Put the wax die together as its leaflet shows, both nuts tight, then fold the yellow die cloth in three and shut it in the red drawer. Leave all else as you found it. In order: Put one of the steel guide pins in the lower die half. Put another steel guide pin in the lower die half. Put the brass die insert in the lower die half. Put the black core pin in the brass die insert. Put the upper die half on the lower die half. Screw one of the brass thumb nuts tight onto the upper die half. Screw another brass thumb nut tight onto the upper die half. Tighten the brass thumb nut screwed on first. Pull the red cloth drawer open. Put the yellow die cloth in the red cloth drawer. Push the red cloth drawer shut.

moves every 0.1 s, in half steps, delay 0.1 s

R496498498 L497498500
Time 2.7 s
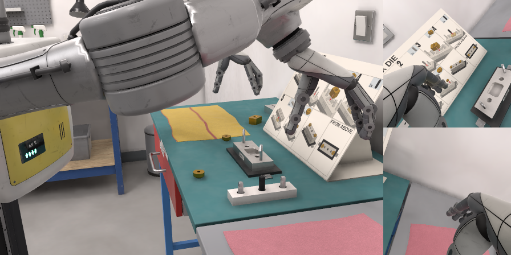C518 R559553417500600500597500477104t509490633i525612635m507613635r489613631e489508348 L531560534500600500403500523104t509510633i525388635m506387635r489387631e450557589

R492498485
R485498465
R474498440
R465498418500502500500 L496496495
R459498405
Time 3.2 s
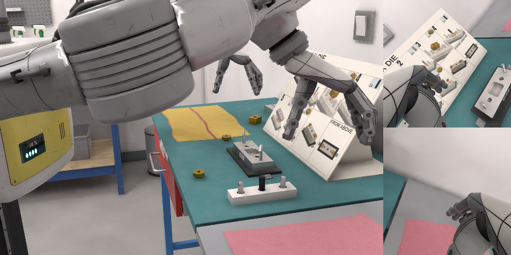C518 R555553406500600500597500477104t509490633i525612635m507613635r489613631e484508337 L531560534500600500403500523104t509510633i525388635m506387635r489387631e450557589

R457500400
R457500397501502502500
R456500395
R456498395
R457498394498502501500
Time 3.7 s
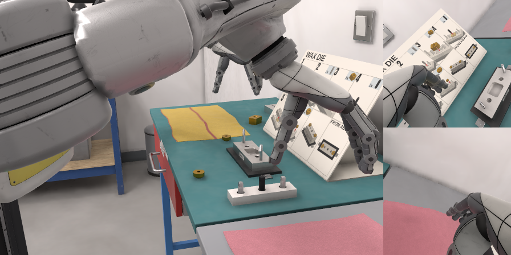C518 R544553380500600500597500476104t509490633i525612635m507613635r489613631e467509315 L531560534500600500403500523104t509510633i525388635m506387635r489387631e450557589

R457498394
R456500395
R456500395500502500500
R456500395
R457500394
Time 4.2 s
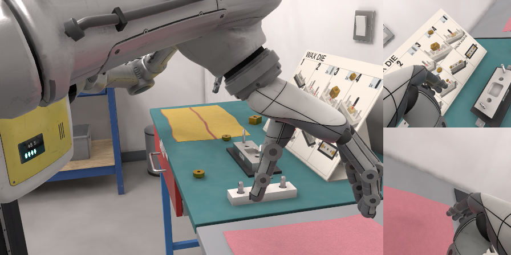C518 R532553352501600500597499474104t509490633i525612635m507613635r489613631e444510299 L531560534500600500403500523104t509510633i525388635m506387635r489387631e450558589

R457500397501502502500
R456500395
R456498395500502500500
R458498401500502500500
R462500408
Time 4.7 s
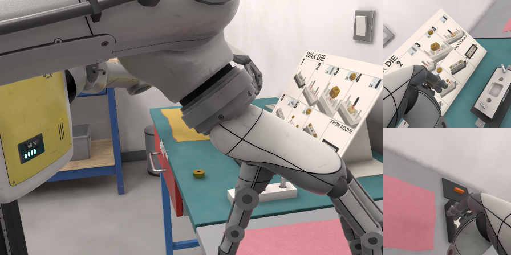C518 R521553325500600500596500473104t509490633i525612635m507613635r489613631e420510291 L531560534500600500403500523104t509510633i525388635m506387635r489387631e450558588

R468500424500502500500
R478500445
R485498468
R494498487
hold
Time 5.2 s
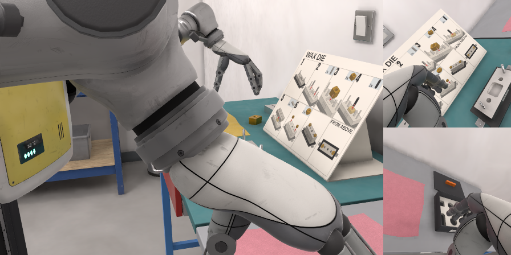C518 R516554313501600500596500472104t509490633i525612635m507613635r489613631e410509289 L531560534500600500403500523104t509510633i525388635m506387635r489387631e450557589

hold
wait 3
R496496501
hold
R496498501
hold
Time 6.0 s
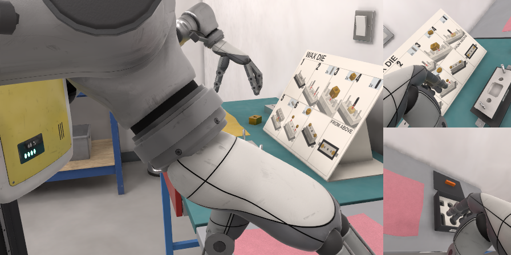C518 R516553313500600500596500472104t509490633i525612635m507613635r489613631e410509289 L531560534500600500403500523104t509510633i525388635m506387635r489387631e450557588

hold
B499501500
B494506500
B485515500
B476526500
B467534500
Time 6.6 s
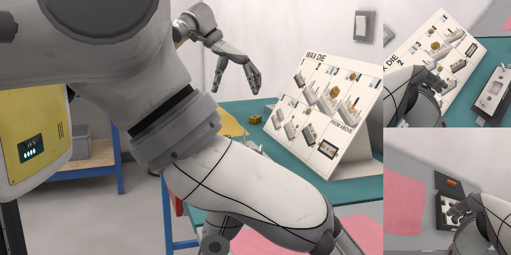C518 R514555315500600501596500472104t509490633i525612635m506613635r489613631e407509293 L530560536499600501403499523104t509510633i525388635m506387635r489387631e448557592

B461541499
B457544499
B457545500
B459543500
B463539500
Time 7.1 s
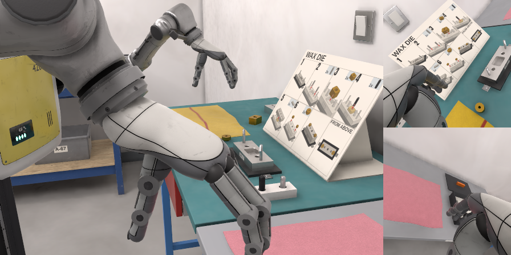C518 R499553341500600500596500472104t509490633i525612635m507613635r489613631e393509318 L514560562500600500403500523104t509510633i525388635m506387635r489387631e433557617

B469532500
B478522500
B489512500
hold
hold
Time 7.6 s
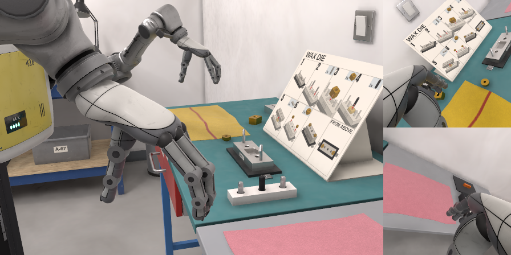C518 R488553359501600500596499472104t509490633i525612635m507613635r489613631e383509335 L504560580500600500403500523104t509510633i525388635m506387635r489387631e423557634

hold
hold
R493494504
Li499500500m500502500
Li497500500m499521498r499511501
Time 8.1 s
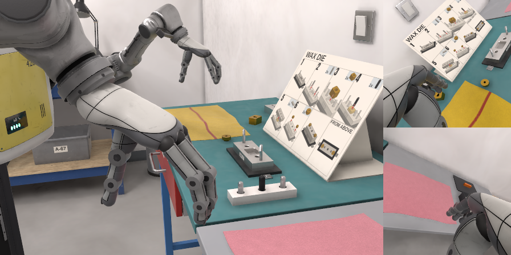C518 R489553358501600500596500472104t509490633i525612635m507613635r489613631e382509335 L504560580500600500403500523104t509510633i525388635m506387635r489387631e423557634

Li494500500m499547484r499545493
Li493500500m500558458r500563468
Lm501540454r501552444
Lm501516468r502523451
R498498501
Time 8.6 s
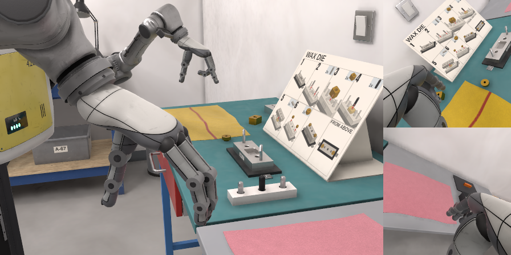C518 R489554358500600500596500472104t509490633i525612635m507613635r489613631e383509335 L504560579500600500403500523074t509510633i517389635m506452591r489456587e423557634

Lm500501493r500500492
Lt500498501i499501500
L502500487t501494501i500504501
L511502467500496500500t502491501i500507501
L519506440500494500500t502490500i500507499
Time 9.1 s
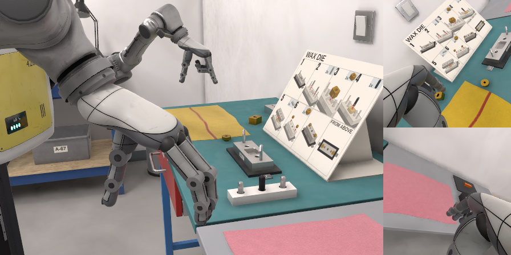C518 R489554358500600500596500472104t509490633i525612635m507613635r489613631e383509335 L505560577500600500403500523067t509507634i516395636m506453581r489457572e425556634

L528510417500492500500i500504499
L533512401499490498500i500503498e582464475
L536512396499490498500t501498499i500504499e599482458
L536514393499490498500t501495500i500507500e608506444
L538514392499490498500t502491500i500509500e614524429
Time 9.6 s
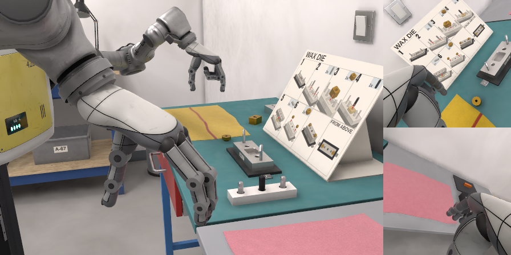C518 R489554358500600500596500472104t509490633i525612635m507613635r489613631e383509335 L513563554499600501401499514052t511497634i517404635m506453580r489457572e447548626

L537514390499490498500t502490500i500511500e615538412
L537510390499490498500t502489500i500511500
L534512390499490498500t502489500i500511500e594512410
L531514390499490498500t502491500i500511500e583490413
L527514391500490497500t501492500i499505500e575472418
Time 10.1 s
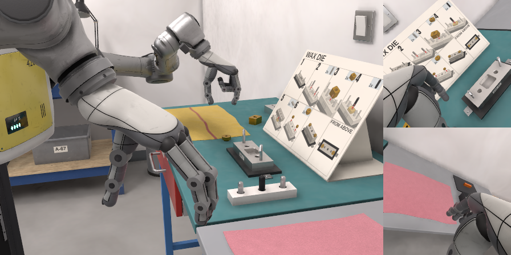C518 R489554358500600500596500472104t509490633i525612635m507613635r489613631e383509335 L522567529499600500400499505030t513483634i517419636m506453580r489457572e470553607

L521514391499490498500t501493501i499506500e568466416
L514516389499490498500t501496500i500502499e562462413
L507516387499490498500t500498499i501508498m500500499r500500499e556456413
L500516388499490498500t500499500i500502500m500499500e551458404
L496516389499490498500i500498500e545464399
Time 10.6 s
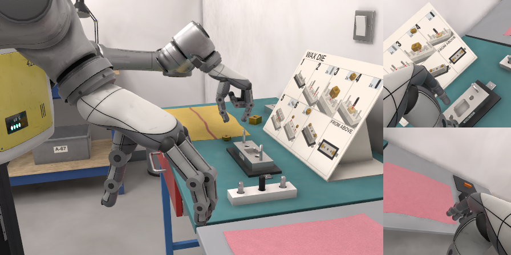C518 R489554358500600500596500472104t509490633i525612635m507613635r489613631e382509335 L528572499499600501400499496016t515473634i517428635m506453580r489457571e487544583

L491516390497490500500t500495500i500501500m500499500e538462398
L490516389497490500500t501490498i501508498m500500497r500500497e531462393
L490516389499490498500t501488497i501511498e524462385
L490516389499490498500t500501501i499497501m500500501r500500501e516476385
L491520396499490498500i499494502
